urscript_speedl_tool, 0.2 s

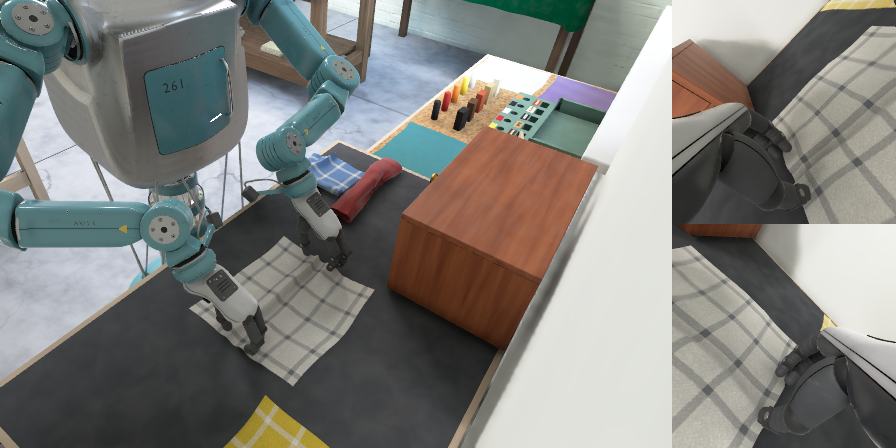R -119 662 457, 1 100 -1, 82 -1 -58, 41, tips 16 18 125, 21 74 125, 4 74 125. L 8 660 638, 1 100 -1, -81 1 58, 45, tips 15 -17 125, 21 -76 125, 4 -78 125. Base. Camera 687, 4 67 74, 100 -6 0

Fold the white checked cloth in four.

speedl(in_tool([0.002, -0.004, 0.000, 0.00, 0.00, 0.00]), a=5) # right
rq_move(146) # right
set_thumb([0.000, -0.020, 0.004]) # right
set_index([0.000, 0.018, 0.005]) # right
set_middle([0.000, 0.015, 0.004]) # right
speedl(in_tool([-0.001, -0.005, 0.002, 0.00, 0.00, 0.04]), a=5) # left
rq_move(149) # left
set_thumb([0.000, -0.016, -0.005]) # left
set_index([0.000, 0.011, -0.005]) # left
set_middle([0.000, 0.003, -0.005]) # left
set_base([0.000, 0.000, 0.00])
